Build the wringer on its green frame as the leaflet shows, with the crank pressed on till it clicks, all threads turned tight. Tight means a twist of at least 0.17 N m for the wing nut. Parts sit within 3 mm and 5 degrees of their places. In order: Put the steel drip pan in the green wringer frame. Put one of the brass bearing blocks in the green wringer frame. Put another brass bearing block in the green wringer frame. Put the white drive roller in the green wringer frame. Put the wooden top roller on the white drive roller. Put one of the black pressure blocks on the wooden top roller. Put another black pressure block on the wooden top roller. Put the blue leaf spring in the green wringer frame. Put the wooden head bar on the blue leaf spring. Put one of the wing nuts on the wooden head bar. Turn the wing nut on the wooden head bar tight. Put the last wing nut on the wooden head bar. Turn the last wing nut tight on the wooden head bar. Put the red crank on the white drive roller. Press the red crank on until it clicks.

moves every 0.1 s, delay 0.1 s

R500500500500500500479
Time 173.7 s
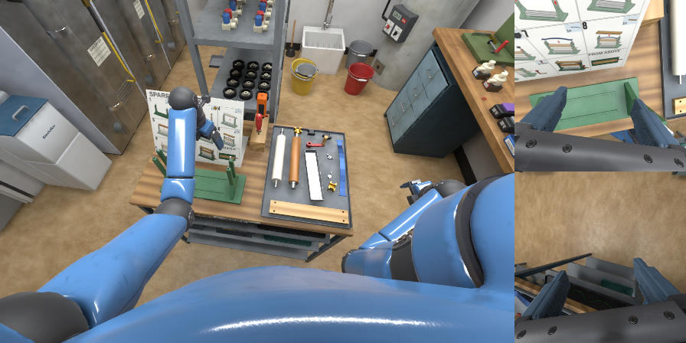C559 R642686328521593531523527406094e567651265 L454660376511598515588497452094e446633293

R506499503500502496500 L498502496
R515497507499506490500 L495505490501499500500
R520495509499510479500 L492514484501498499500
R522493508501513467500 L490525479501498499500
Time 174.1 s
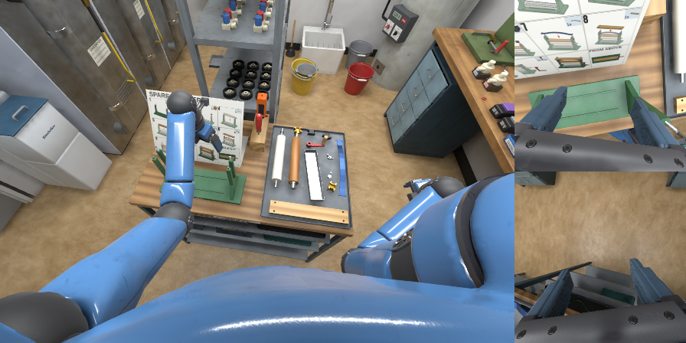C559 R648685331539588528519522404073e565651265 L452663372512598516588497453094e444636288

R520491506502511461500 L489532474501498499500
R517489506503505460500 L489533471501497498500
R515489507504498462500 L491531471502497498500
R513490509503492467500 L493529472502498499500
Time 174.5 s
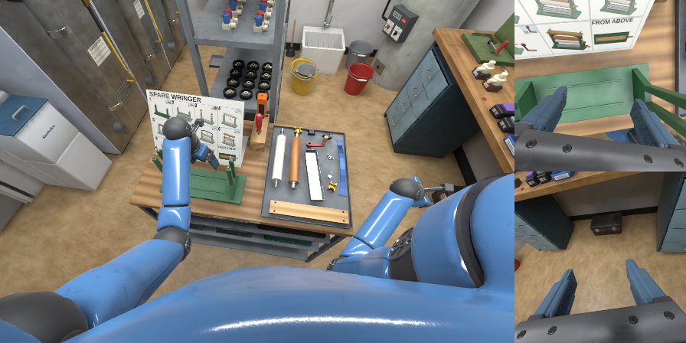C559 R657680334582550526522515404073e556653258 L448678360513597519590496457094e443645273

R511491510503488471500 L494528472503498499500
R509493511503484477500 L495526472504497499500
R508494511502481482500 L494525471506497499500
R505496509501482487500 L495519475506498499500
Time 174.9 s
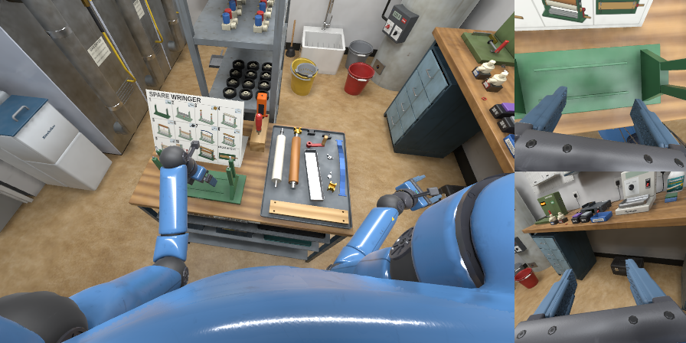C559 R661677339586517548547507412073e553653256 L445690347514596526592497460094e443651254

R502498506501487494500 L498511484505498499500
R503496504502491497500 L499506490504498499500
R503497505502492498500 L499505492504499499500
R502500505501492499500 L499504492505499500500
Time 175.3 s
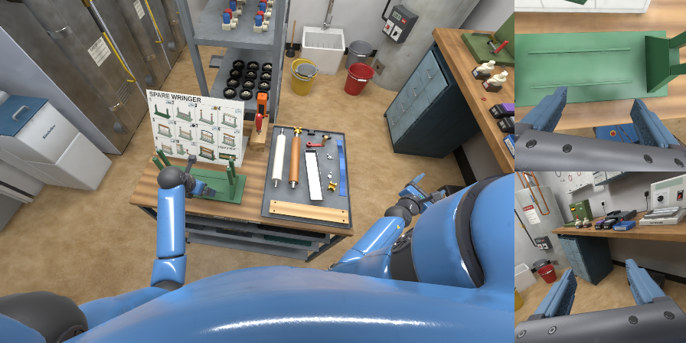C559 R662676341578510562562505421073e555653257 L444693342515593533593499462094e443653244

R502500504501492499500 L499505491504499500500
R502499503501492500500 L499505490504499499500
R502497504500490499500 L499505489506498499500
R503497507496485498500 L499506486509497499500
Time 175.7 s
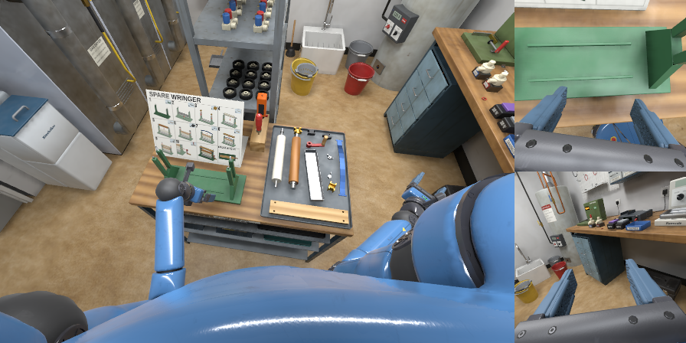C559 R663676343569509572572505431073e557653258 L444696337515590540593501464094e444653235

R504499509493480498500 L498507482511497499500
R504501508489478500500 L498510478511496499500
R504502508484477503500 L497516473510494499500
R504504507478478506500 L497520470509494499500
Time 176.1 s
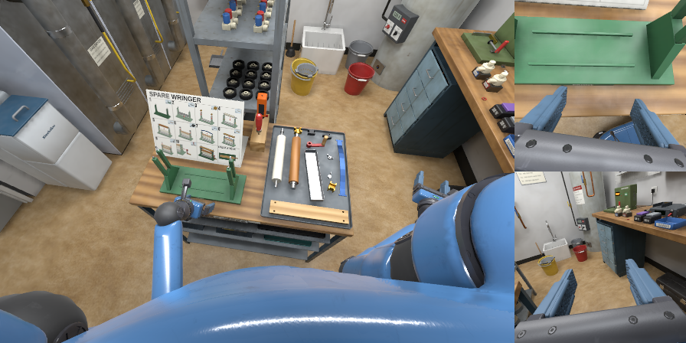C559 R664676347542522588590496457073e568651261 L443701327513582555596504471094e447651216

R504506506471480509500 L496523467508494499500
R505507505466483511500 L495525465507493499500
R510505505469489511500 L495525464505492500500
R514502507475494510500 L496523464504493501500
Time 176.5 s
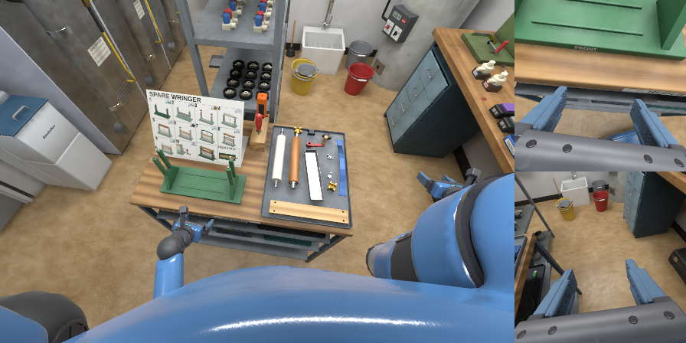C559 R667678349517560578598496482073e582646268 L441710314508577564598506481094e451646203

R510500505485497506500 L497518469503494501500
L497513476502495500500
R499500500499500500500 L498508486
hold
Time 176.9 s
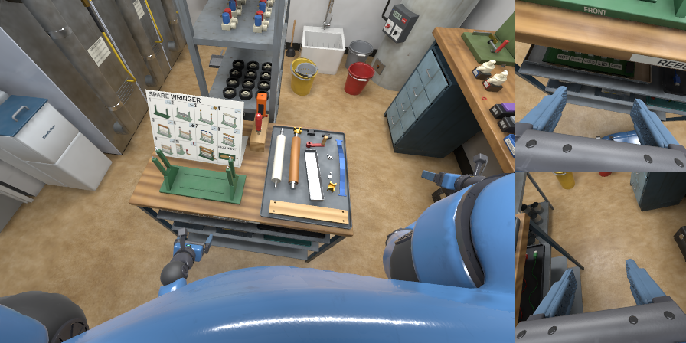C559 R670679351509574566599500486073e593639275 L440717302502574567599507489094e453641191

hold
hold
L500500500
hold
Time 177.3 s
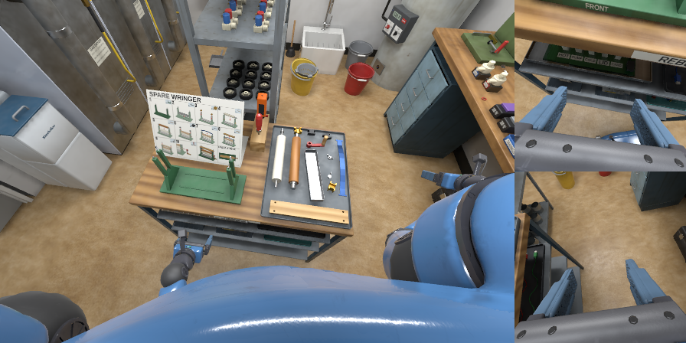C559 R670679351509574566599500486073e594639275 L440718301502574567599507489094e454641191

B501502500
B503508502
B507518504
B511528506
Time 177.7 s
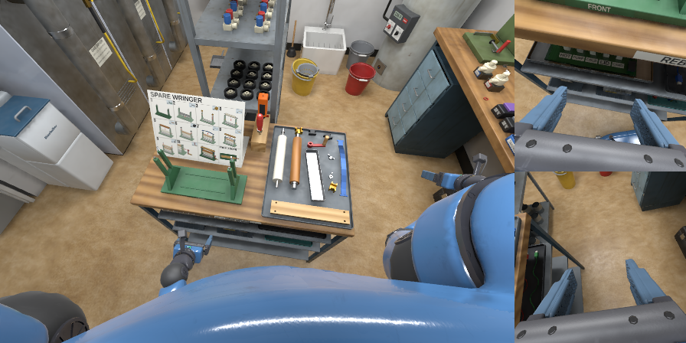C559 R669679351509574566599501486073e591639276 L438717302502574567599507489094e452641192

B514537508
B517545509
B519551510
B521555512
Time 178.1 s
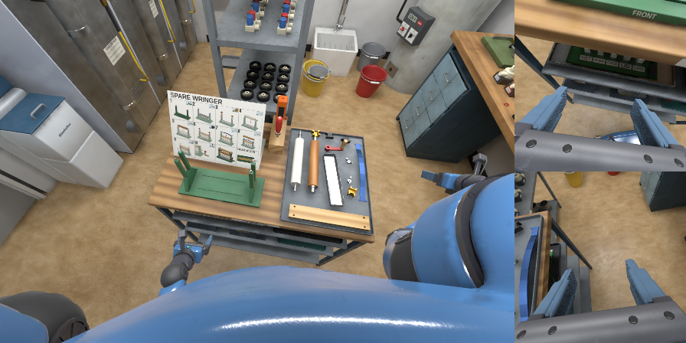C559 R670679351509574566599500486073e594639275 L440718301502574567599507489094e454641191

B522559513
B523561513
B523561513
B523559513
